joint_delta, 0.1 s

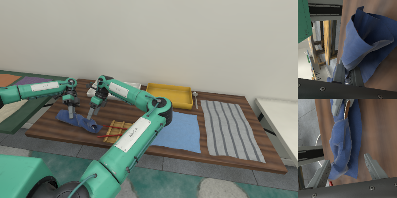R joints 97 33 -99 89 -51 81 -31, 566 -81 69, -38 38 -84, 90 -6 -44, 71. L joints 88 18 -100 64 -33 104 -35, 561 43 43, -80 -30 -52, 56 -4 -83, 9. Torso joints 475. Base. Camera -41 -431 698, 78 4 -62, 8 -100 4

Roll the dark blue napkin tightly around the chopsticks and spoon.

R521519495567430437525500 L500500500500500500499498 B500500500
